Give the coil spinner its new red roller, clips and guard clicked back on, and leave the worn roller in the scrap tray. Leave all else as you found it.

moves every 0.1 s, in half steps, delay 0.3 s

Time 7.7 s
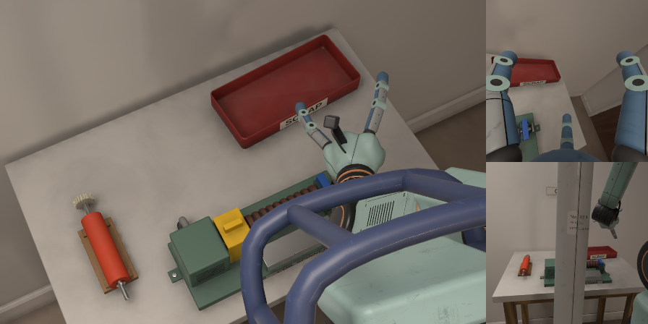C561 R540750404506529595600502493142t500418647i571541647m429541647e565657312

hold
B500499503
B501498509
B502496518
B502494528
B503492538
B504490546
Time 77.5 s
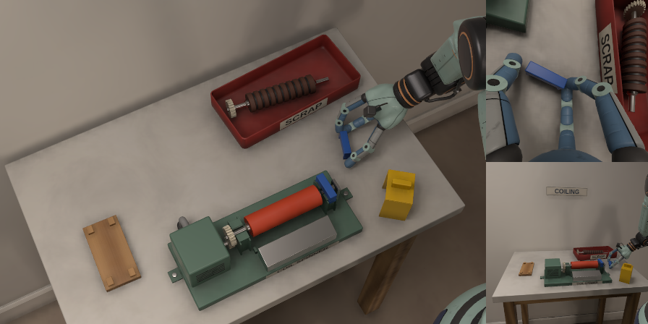C561 R547821439430571491487500599035t500435649i503502642m492504646e587703400

Rt500550487i484485484m518486484
Rt500550485i485482484m521480480
Rt500549484m521477481
Rt500549483i486479484m520477481
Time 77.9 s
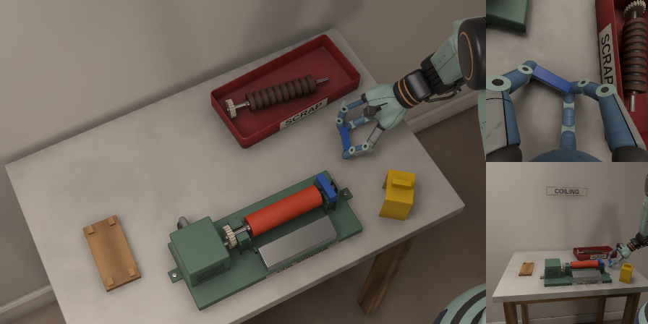C561 R547821439430571491487500599035t500448649i502511641m492511645e587703400

hold
hold
R500480500
R500454500t500525495
R500428500t500535489
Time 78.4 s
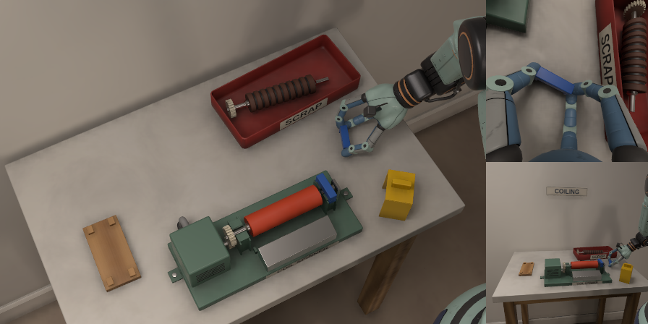C561 R547821439430571491487500599036t500450649i502513641m492513645e587703400

R498410499t500544485
R490400492t500550484
R480406480499496498500
R458430459498492494500
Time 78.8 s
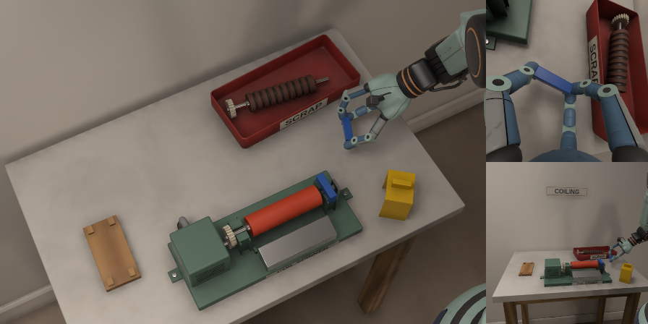C561 R547807439430571491488500599035t500448648i503511640m492511644e587693394

R436456440498490492500
R424474431497490490500
R423486428497488490500
R425492427500486492500
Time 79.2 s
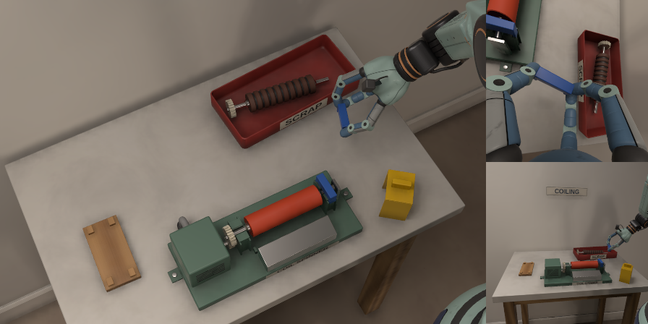C561 R539792430433573488483501599036t500450648i503512640m492512645e582680382

R422494426500484492500
R423496428500484492500
R422500426502484493500
R423502428503484495500
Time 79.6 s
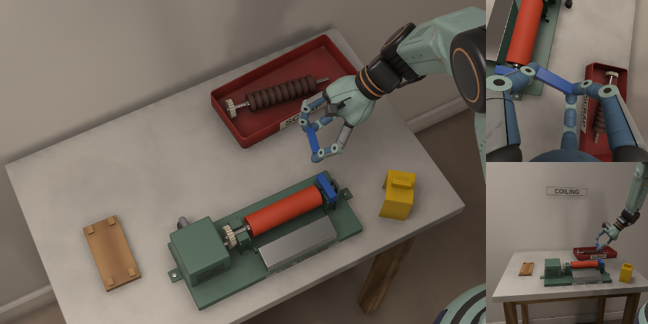C561 R525789416439577483475502597036t500450648i503513640m492512645e574675374

R422504426503484495500
R423508428503482495500
R425512429503484495500
R430524434503484495500
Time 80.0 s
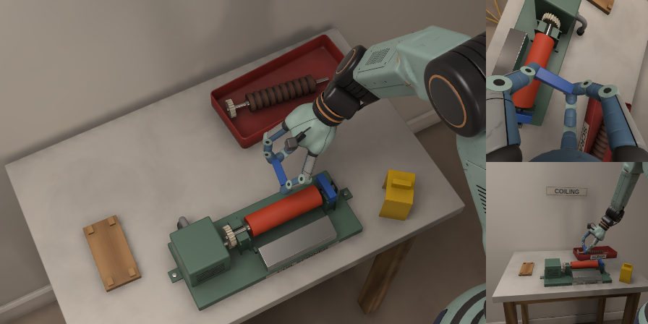C561 R508790399446581477464502593036t500450648i503513640m492512645e566672365

R441536443503486497500
R464544466502492499500
R486544485
R497526497
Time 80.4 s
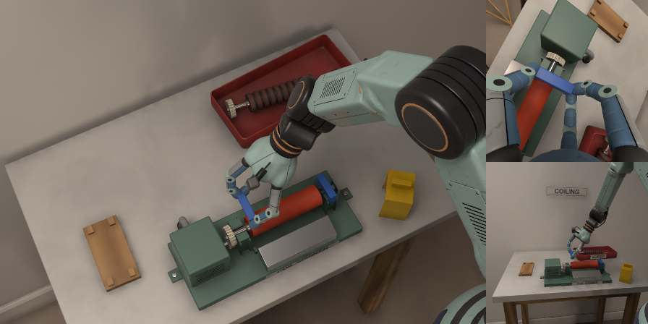C561 R492795383453584473452501588036t500450648i503513640m492512645e554674358

hold
R502500499
hold
R501502502
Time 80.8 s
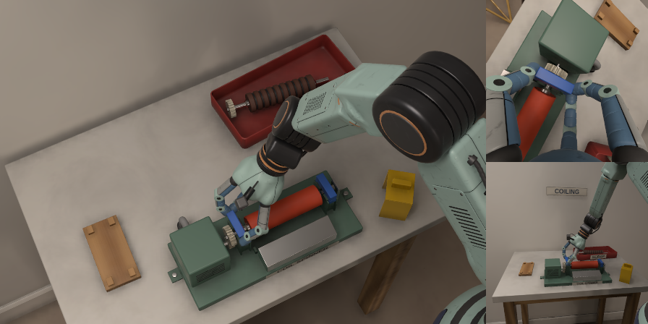C561 R490801381453584472451501587036t500450648i503513640m492512645e551677360

R502506501
R502510501
R502512499
R500508500
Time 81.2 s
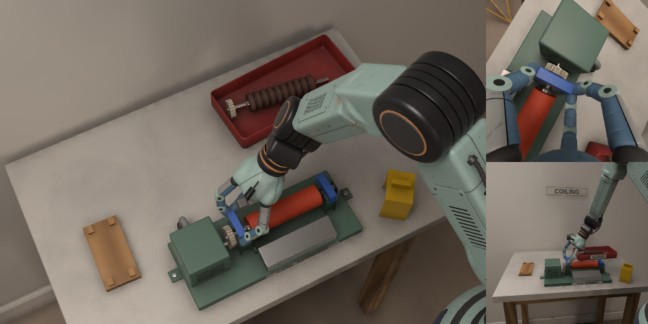C561 R490802381453584472451501587036t500450648i503513640m492512645e551678360

R498504499
R495502497
R495502497
R496502499501502502500
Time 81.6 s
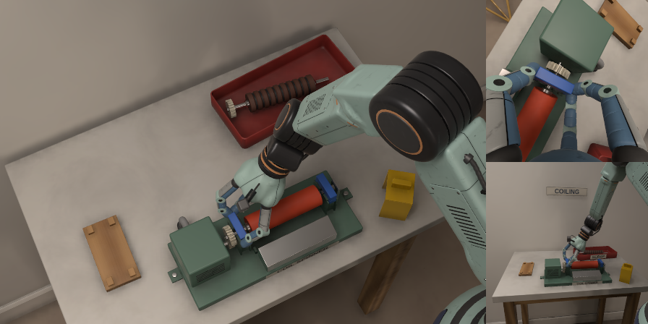C561 R490803381453584472451501587036t500450648i503513640m492512645e550679361

R500504500494500510500
R504508501491500519500
R507512504488500526500
R508510506488500526500
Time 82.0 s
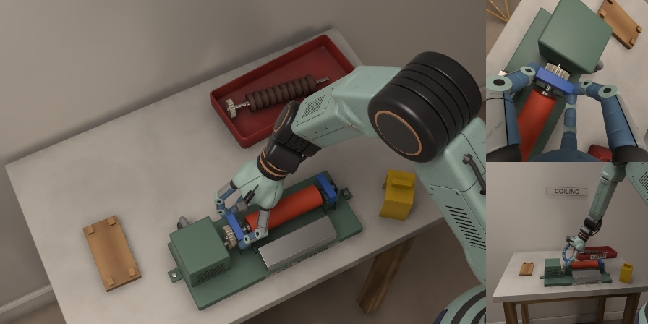C561 R489804380452583472451501587036t500450648i502513640m492513645e550679361

R505506503
R502504501499500504500
hold
hold
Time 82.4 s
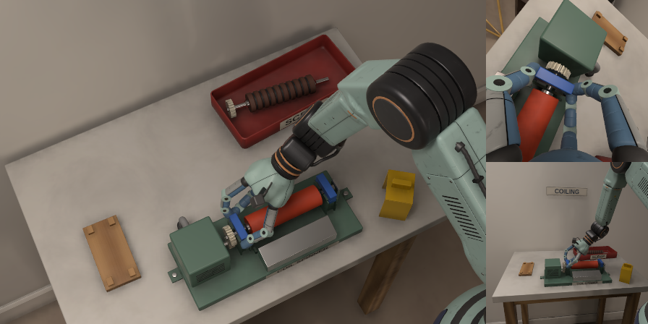C561 R491805381439571465451500587036t500450648i503513640m493513644e551683368

R500510500
R500516500
R501520502
R501524502
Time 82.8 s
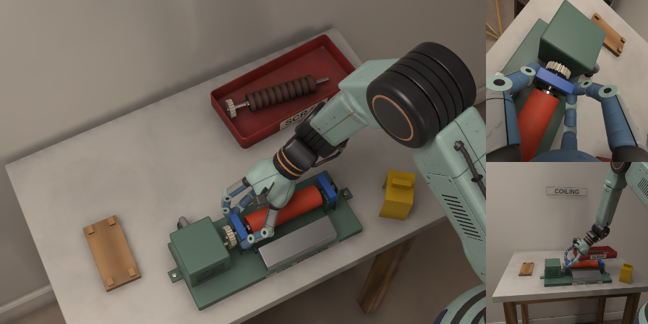C561 R491805381438570465451500587036t500450648i503513640m493513644e551684369

hold
hold
R500520500
hold
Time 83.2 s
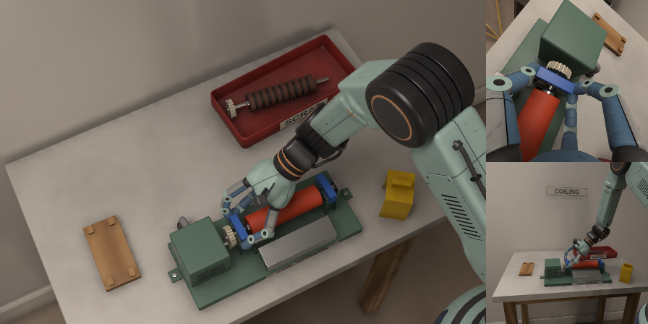C561 R491806381438570465452501587036t500450648i504513640m494513644e550685370

hold
R498512501
R498504501
R501498502
R501494502
R501494502
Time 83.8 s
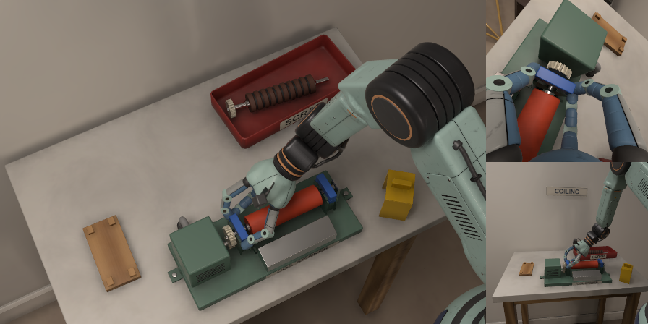C561 R491806381438570465452501588036t500450648i504513640m494513644e550685370

hold
R501496502500500500500
hold
Rt500526495i498495498m498492502
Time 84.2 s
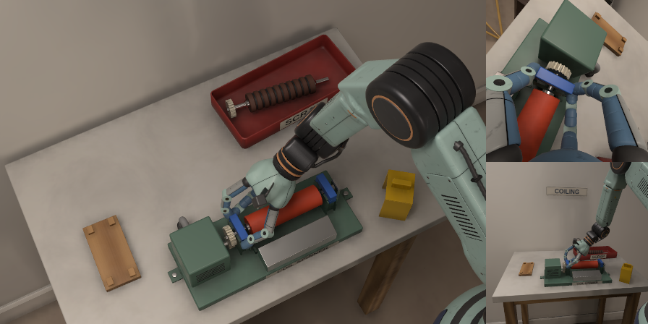C561 R491805381438571466451500587036t500450648i503513640m493513644e551684369

Rt500487500i507504502
Rt500477498i510505503m499489501
Rt500471496i511505504m499481500
Rt500479496i503501501m500476497
Rt500489499i496498499m501473495
Rt500494500i494497498m502472491
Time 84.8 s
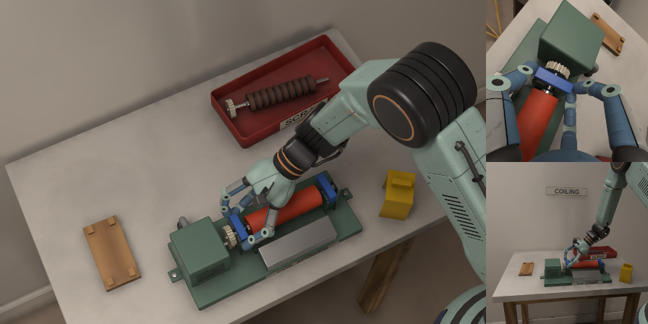C561 R490804381438570466452499587050t500434648i510517643m491511648e551684369

Rt500494500m503473488
Rt500492498m499476489
Rt500492497m496478490
Ri499499500m495480491
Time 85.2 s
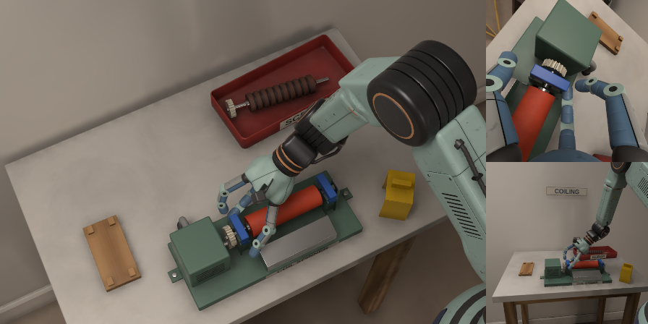C561 R490804383438570466452499588058t500417645i508516642m491505649e551684369

Rm497480490
Rm500479490
R508502492m503478491
R503502503m506476492
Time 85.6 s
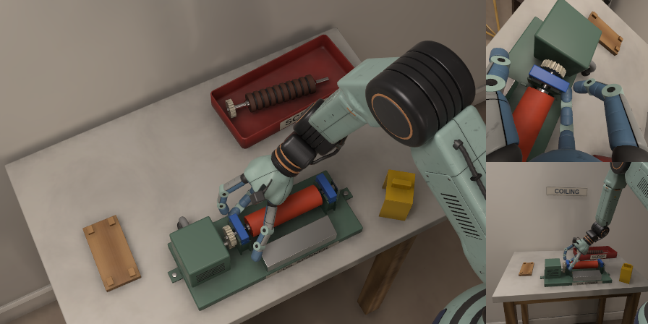C561 R490804382437570466452499588064t500409643i507515642m489505647e551684369

R497500513m508476493
R499480511m508479495
R507456502m510487496
R525434502499504498500m512497496
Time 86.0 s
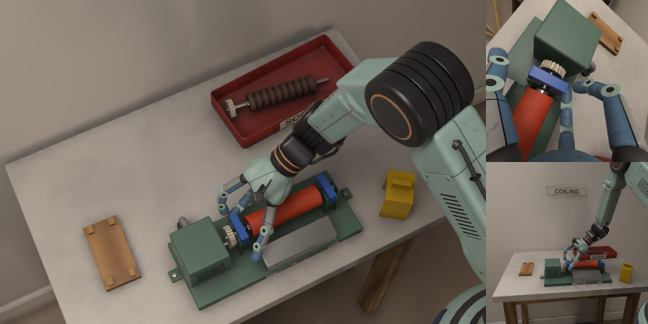C561 R489805383438570466451499587063t500408642i506515642m490501645e550685370

R549428505499508498500m513507495
R574446515499512498500t500501501i500498501m504513498
R591474523499516498500t500502501i501494503m494511502
R598488526499518498500t500503501i502493503m490505503
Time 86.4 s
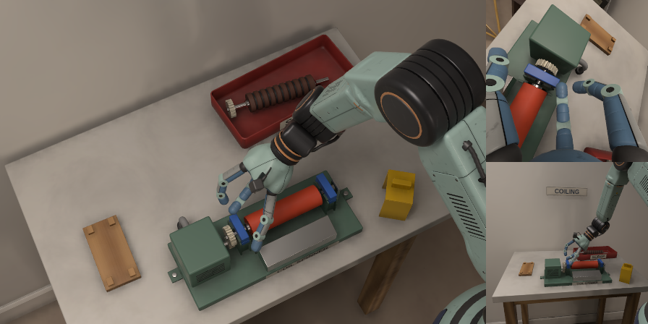C561 R492795385437571467453500588061t500408642i506515642m498492644e557676365

R600492525498518499500t500503501i501492502m492503503
R602494524498520499500i500495501
R602494524499522498500i500497501
R602498524501522498500
